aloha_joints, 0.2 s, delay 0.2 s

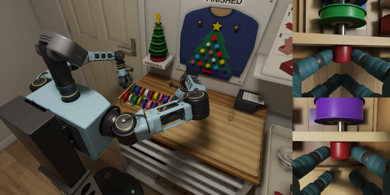R joints 101 46 -116 78 -63 67 -159, 549 -243 41, -1 27 -96, 100 3 0, 24, tips 19 -21 131, 19 20 131, -19 18 131, -19 -18 131. L joints 93 28 -110 60 -51 78 -152, 543 133 38, -25 -38 -89, -96 -2 28, 16, tips 19 17 130, 19 -16 130, -19 -5 130, -19 5 130. Torso joints 640. Base. Camera -219 -510 802, 63 40 -66, 51 -86 -4
[1.615, 0.487, -1.916, 1.047, -0.892, 1.363, -2.658, 0.15, 0.019, 0.017, 0.130, 0.019, -0.016, 0.130, -0.019, -0.005, 0.130, -0.019, 0.005, 0.130, 1.758, 0.810, -2.028, 1.359, -1.101, 1.175, -2.772, 0.22, 0.019, -0.021, 0.131, 0.019, 0.020, 0.131, -0.019, 0.018, 0.131, -0.019, -0.018, 0.131, 0.640, 0.000, 0.000, 0.000]

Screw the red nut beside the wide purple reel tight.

[1.594, 0.442, -1.906, 0.958, -0.862, 1.438, -2.670, 0.02, 0.019, -0.010, 0.116, 0.018, 0.025, 0.100, -0.019, 0.032, 0.098, -0.019, -0.032, 0.098, 1.758, 0.812, -2.028, 1.365, -1.102, 1.172, -2.766, 0.21, 0.019, -0.019, 0.131, 0.019, 0.020, 0.131, -0.019, 0.011, 0.131, -0.019, -0.010, 0.131, 0.640, 0.000, 0.000, -0.001]
